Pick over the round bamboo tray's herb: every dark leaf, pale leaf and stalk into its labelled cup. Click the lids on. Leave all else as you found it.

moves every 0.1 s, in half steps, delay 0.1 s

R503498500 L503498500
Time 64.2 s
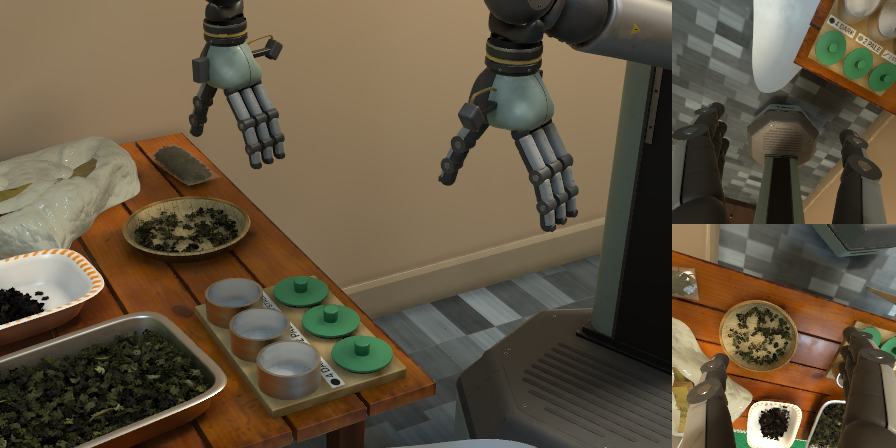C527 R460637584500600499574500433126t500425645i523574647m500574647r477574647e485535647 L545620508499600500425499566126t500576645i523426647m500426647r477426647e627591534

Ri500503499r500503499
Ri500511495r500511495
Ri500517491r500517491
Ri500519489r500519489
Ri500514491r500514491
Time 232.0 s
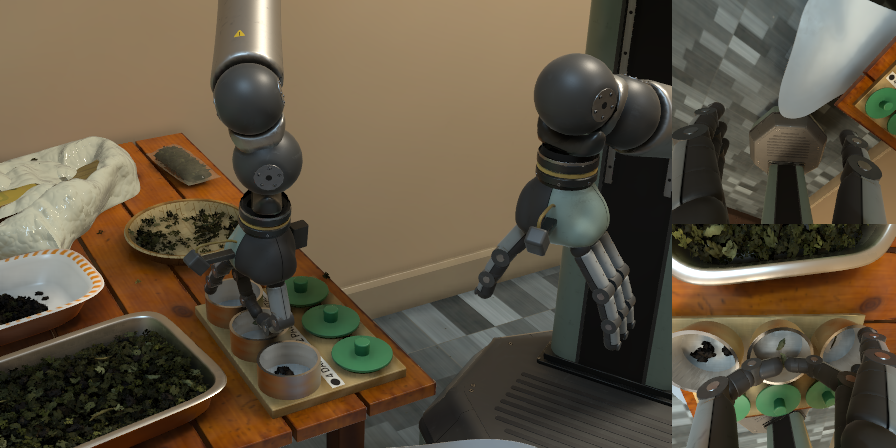C527 R475666510492599513446485583002t500489629i523586641m500508631r477586641e473559564 L554638475500600500415500553126t500576645i523426647m500426647r477426647e626611522

R490490532500504500500t500495500i500512492m500506500r500511493
R479486565500508500500i500512491r500510493
R469486594500508500500i500509493r500509493
R462488610500510500500i500504496r500507495
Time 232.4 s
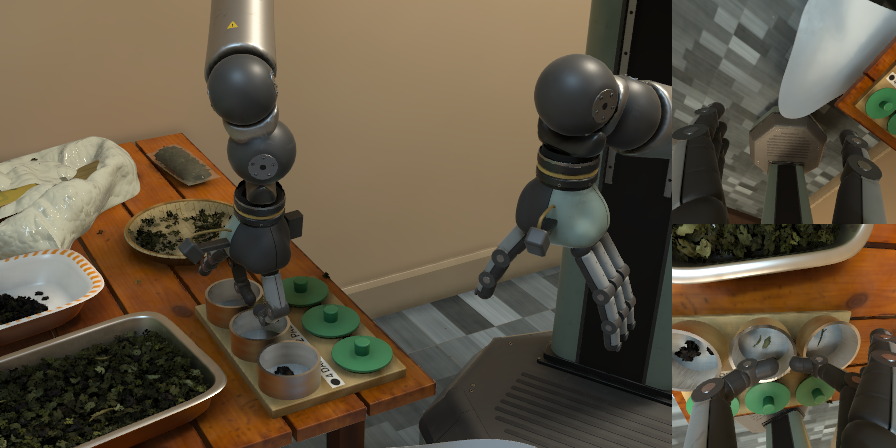C527 R472665517492599513449485584011t500485629i523598634m500514630r477595635e470558570 L554638475500600500415499553126t500576645i523426647m500426647r477426647e626611522

R460490617499512499500i500503498r500505496
R460494620499512499500
R460494617500510500500i500504496r500501499
R460496617500510500500i500503497
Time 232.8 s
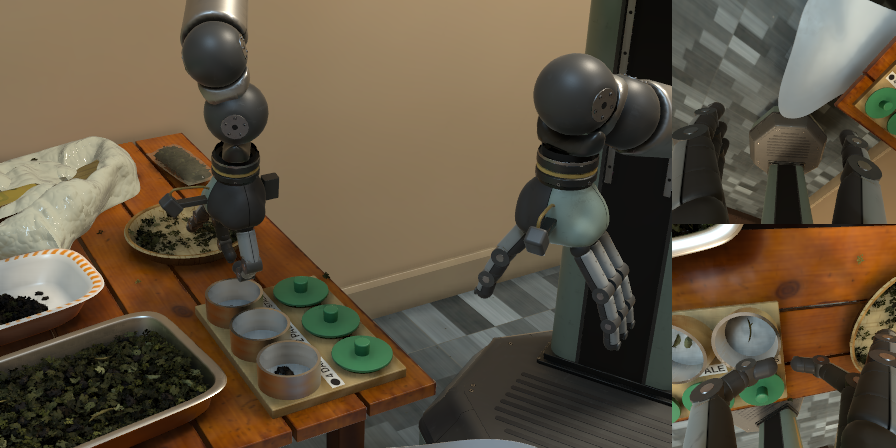C527 R464663541494599513456486588013t500484628i523599632m500515631r477602630e463553594 L554637475500600500415500553126t500576645i523426647m500426647r477426647e626611522

R462498616500512500500
R460502620500512500500
R460504614499512499500i500501499
R462506613500510500500
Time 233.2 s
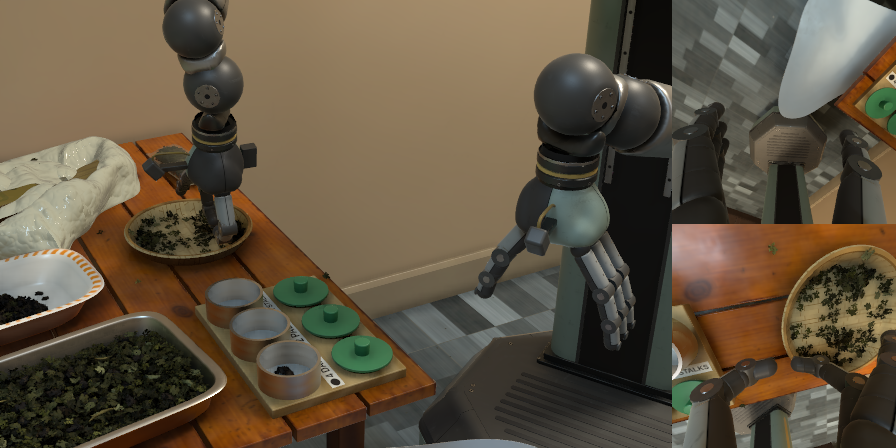C527 R455663566495599513463486592013t500484629i523602630m500515631r477602629e463547615 L554638475500600500415500553126t500576645i523426647m500426647r477426647e626611522

R468506596500508500500
R477506573500506500500
R488502539500504500500
hold
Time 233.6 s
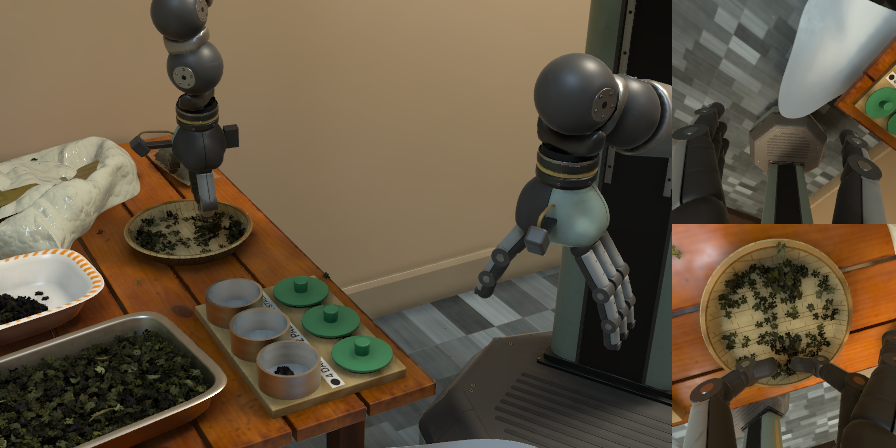C527 R447665587496599513469486594013t500484629i523602629m500515631r477602629e465541629 L554637475500600500415500553126t500576645i523426647m500426647r477426647e626611522

hold
hold
hold
R513516507499502501500t500501500m500498500
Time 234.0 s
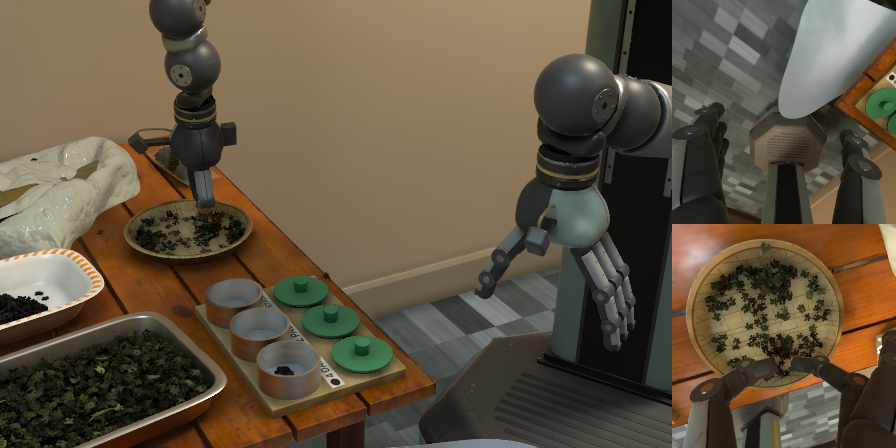C527 R447665588496599513470486594013t500484629i523602629m500515631r477602629e465541629 L554638475500600500415500553126t500576645i523426647m500426647r477426647e626611522

R524534513499504501500m500499500
R524542513500504500500t500504498i500498502m500494497r500498502
R515540507t500501500i500501500m500499500r500501500
R507528501m500499500
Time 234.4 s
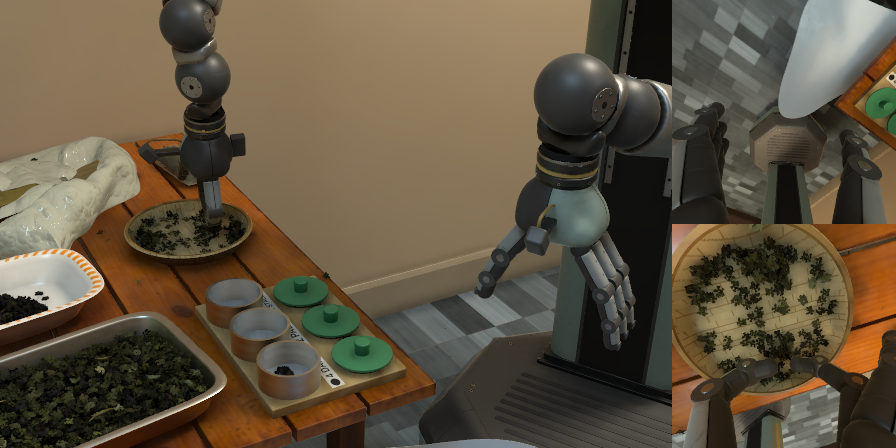C527 R450672590496599513472486595011t500485628i523602629m500513630r477602629e466543629 L554637475500600500415500553126t500576645i523426647m500426647r477426647e626611522

R497514500t500505498i500497503m500492496r500498502
R494506497t500500501i500499500m500500501r500499500
R492506497t500501500m500499500
R492506497t500500502i500503497m500503503r500502498
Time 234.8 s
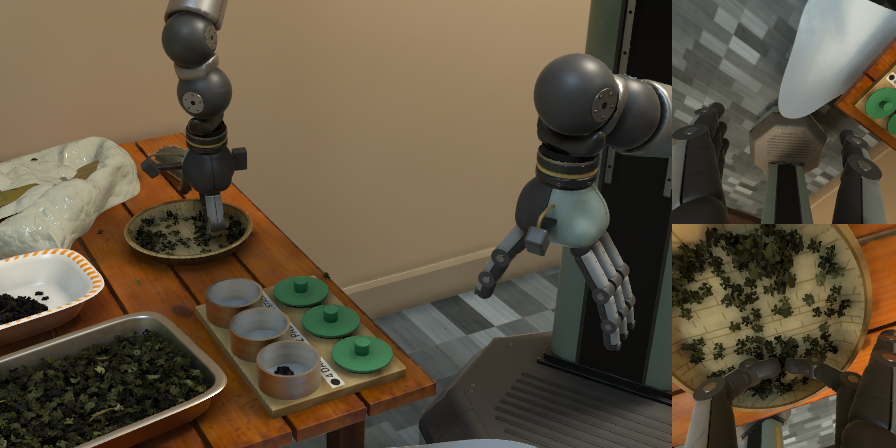C527 R450676590496599513472486595002t500488627i523600631m500508628r477601631e465546626 L554638475500600500415500553126t500576645i523426647m500426647r477426647e626611522

R493504499t500500501r500504496
R496504499t500500501i500504496r500504496
R496506499i500504496
Rr500504496
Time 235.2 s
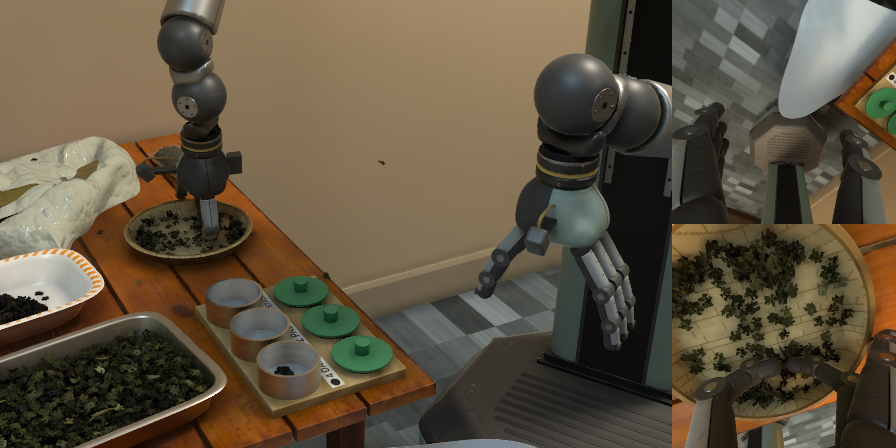C527 R448678590496599513472486595005t500488628i523600632m500510631r477599632e465547625 L554637475500600500415500553126t500576645i523426647m500426647r477426647e626611522

Rt500498502r500504496
Rt500498503m500501500r500504496
Rt500497503
Rt500497504
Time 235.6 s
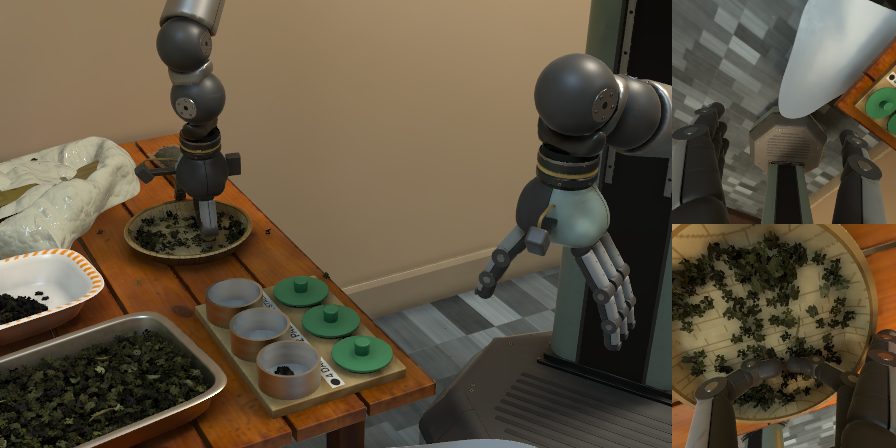C527 R448678589496599513472487595004t500489627i523599632m500510631r477599633e465547625 L554638475500600500415500553126t500576645i523426647m500426647r477426647e626611522

hold
Rt500496504r500504496
Rt500496504
hold
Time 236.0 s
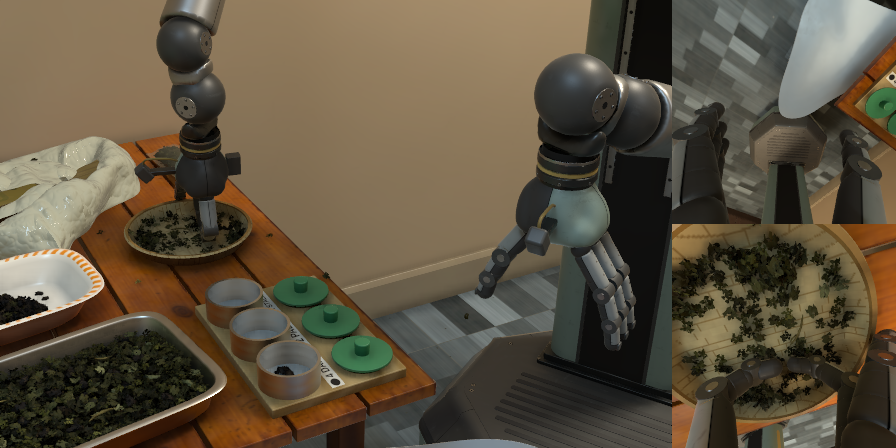C527 R448678589496599513472487595004t500489628i523599632m500511631r477598633e465547625 L554638475500600500415500553126t500576645i523426647m500426647r477426647e626611522

Rt500495505
Rr500504496
hold
Rt500494505
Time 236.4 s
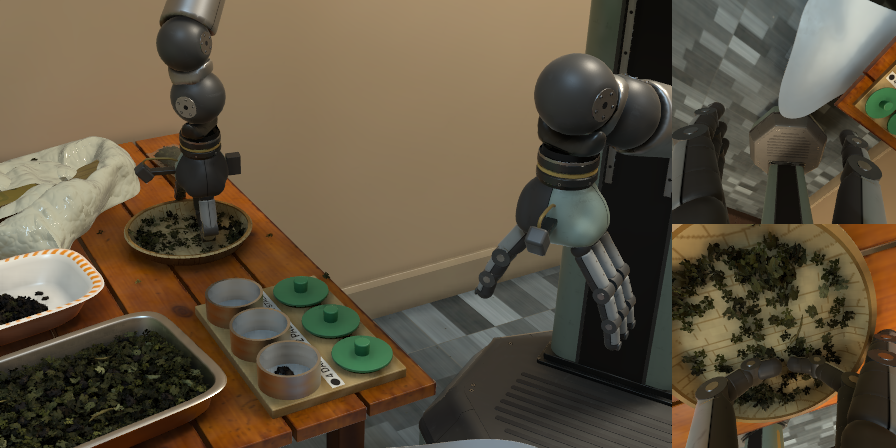C527 R448678589496599513472487595005t500489628i523599632m500511631r477598633e465547625 L554637475500600500415500553126t500576645i523426647m500426647r477426647e626611522

hold
Rr500506494
Rt500494505
Rr500504496
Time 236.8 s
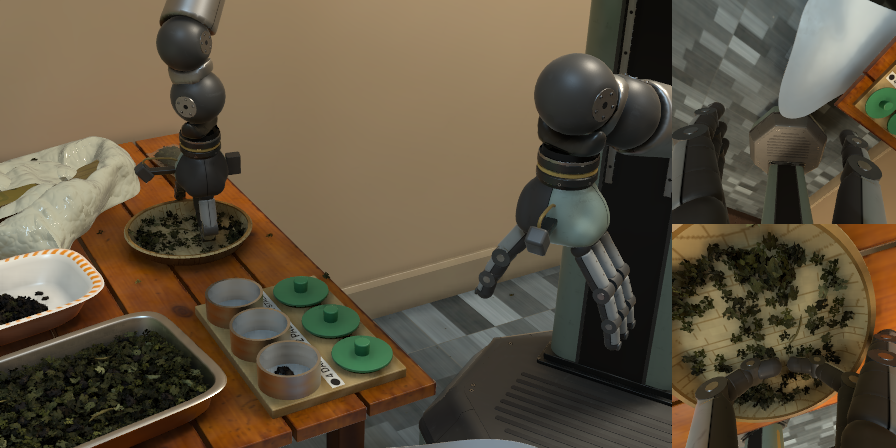C527 R448678590496599513472487595005t500488628i523599632m500511631r477598633e465547625 L554637475500600500415500553126t500576645i523426647m500426647r477426647e626611522

Rt500493505r500504496
hold
Rr500504496
hold
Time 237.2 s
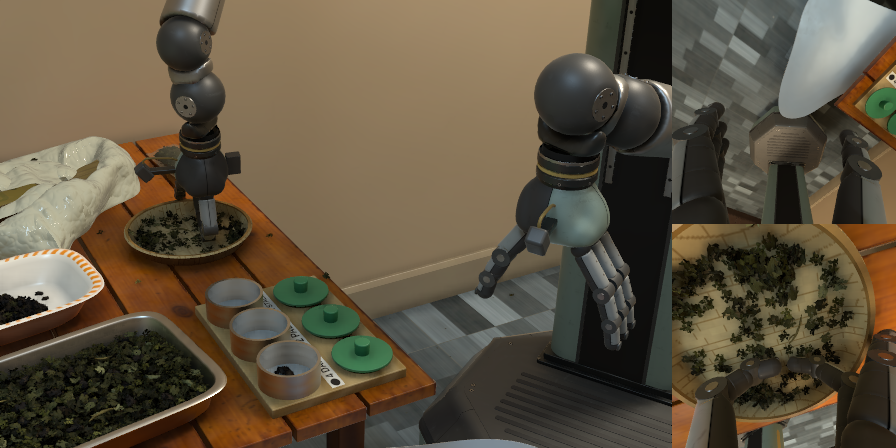C527 R448677590496599513472487595005t500488628i523599632m500511631r477598633e465547625 L554637475500600500415500553126t500576645i523426647m500426647r477426647e626611522

Rt500493506
hold
Rr500504496
hold
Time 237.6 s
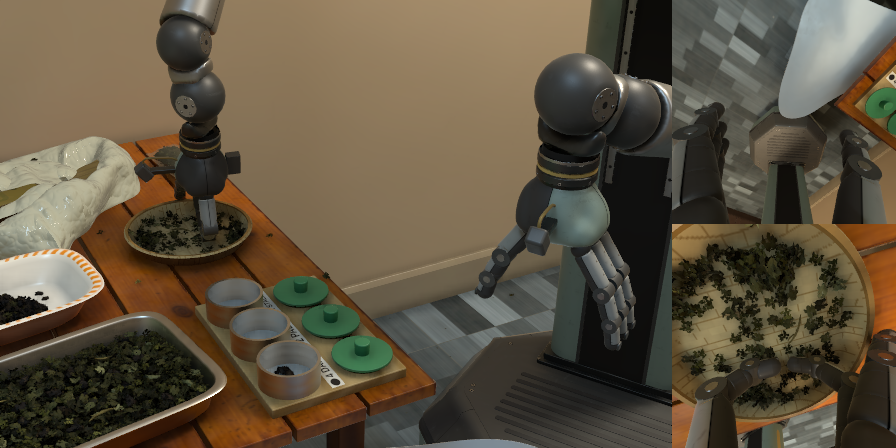C527 R448677590496599513472487595006t500488629i523599632m500511631r477598633e465547625 L554637475500600500415500553126t500576645i523426647m500426647r477426647e626611522

hold
Rt500493505
Rr500504496
hold
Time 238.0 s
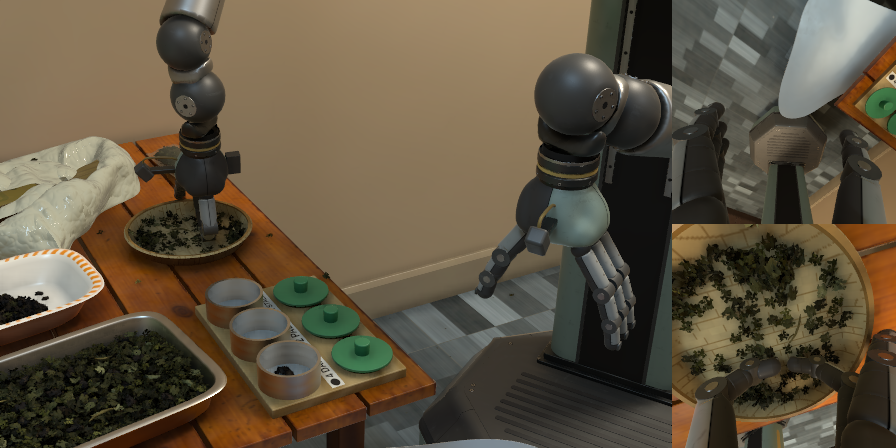C527 R448677590496599513472487595006t500488629i523599632m500511631r477598633e465547625 L554637475500600500415500553126t500576645i523426647m500426647r477426647e626611522

Rt500492505
hold
Rr500504496
hold
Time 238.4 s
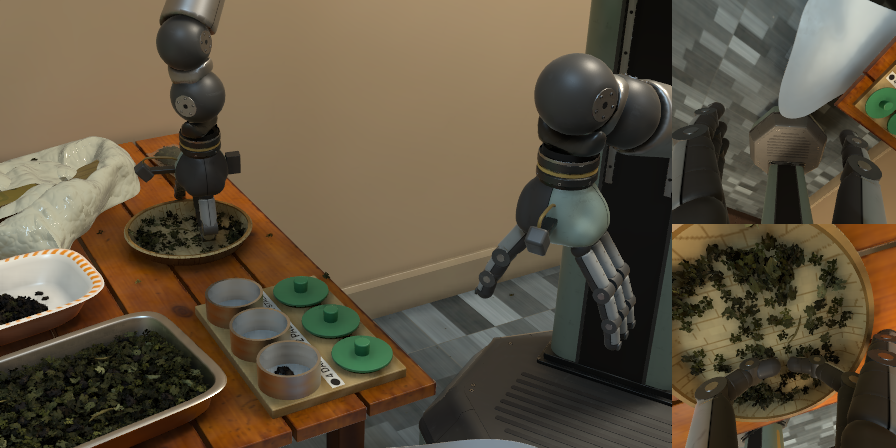C527 R447677590496599513472487595006t500487629i523599632m500511631r477598634e465547625 L554637475500600500415500553126t500576645i523426647m500426647r477426647e626611522

hold
hold
hold
Rt500493506r500504496
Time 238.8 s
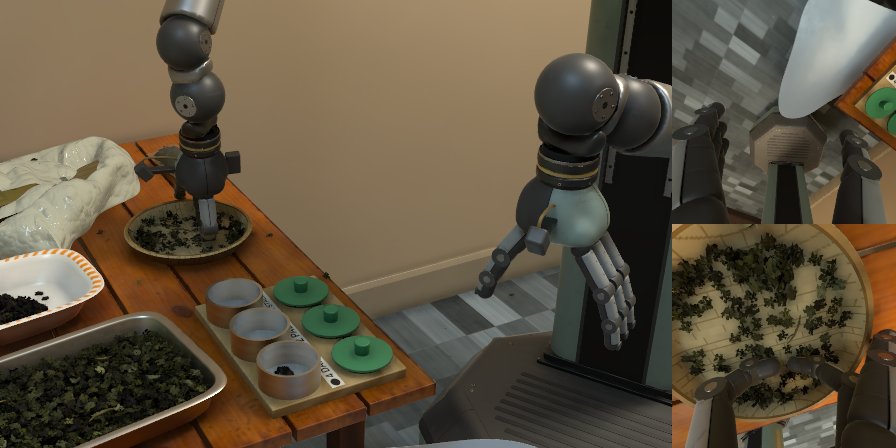C527 R447677590496599513472487595006t500487629i523599632m500511631r477597634e465547625 L554637475500600500415500553126t500576645i523426647m500426647r477426647e626611522

hold
hold
hold
Rr500504497
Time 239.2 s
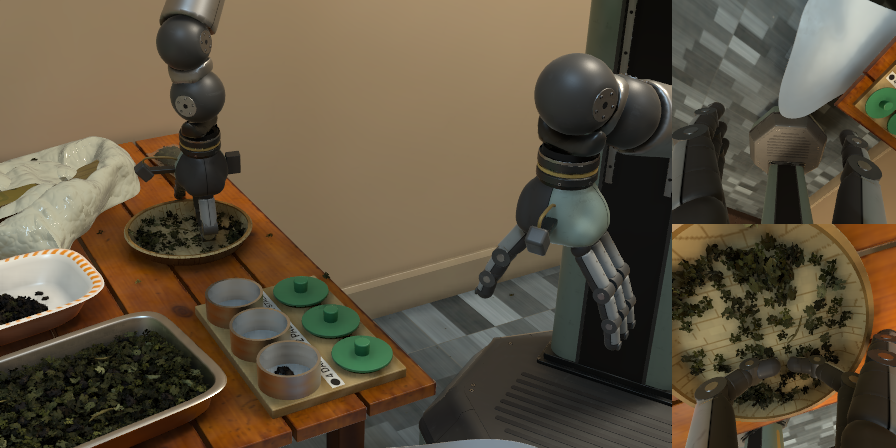C527 R447677590496599513472487595006t500487629i523599632m500511631r477597634e465547625 L554637475500600500415500553126t500576645i523426647m500426647r477426647e626611522

hold
hold
Rr500504496
hold
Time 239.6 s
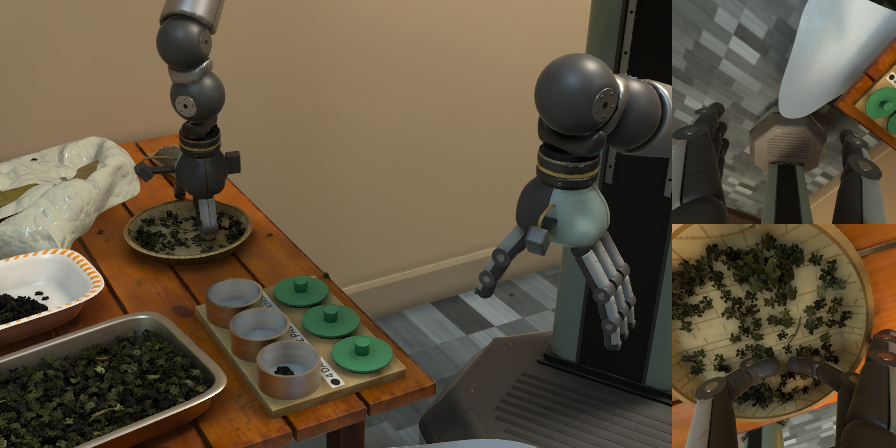C527 R447677590496599513472487595006t500487629i523599632m500511631r477599632e465547625 L554637475500600500415500553126t500576645i523426647m500426647r477426647e626611522

Rr500504497
R500488500501502501500
R494456500500506500500t500493505
R483446503500524500500t500496502
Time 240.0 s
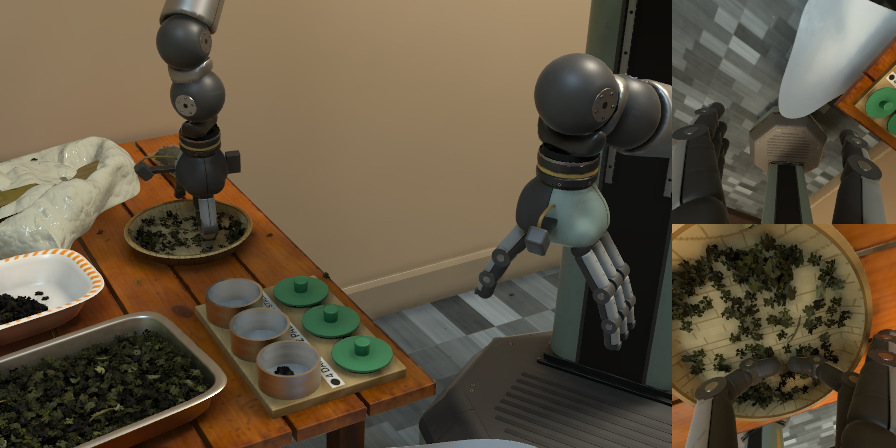C527 R447676590496599513472486595008t500485631i523599632m500511631r477601631e465547626 L554638475500600500415500553126t500576645i523426647m500426647r477426647e626611522

R470464510500550500500t500503497
R466496511497556500500t500505496
R476530507497536500500t500505496
R487538504500516500500t500504497e495522469
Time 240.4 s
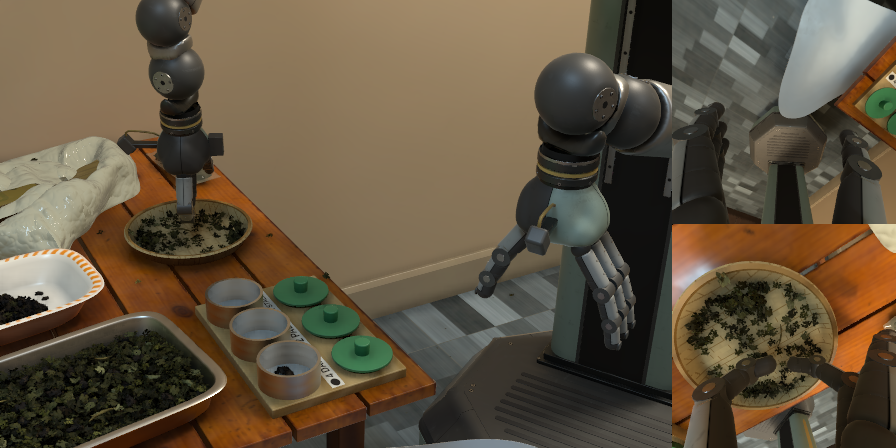C527 R442670591500599512501488599010t500484632i523599632m500511631r477603629e465544628 L554637475500600500415500553126t500576645i523426647m500426647r477426647e626611522

R496526501
R497510500
R499506501
R497506503
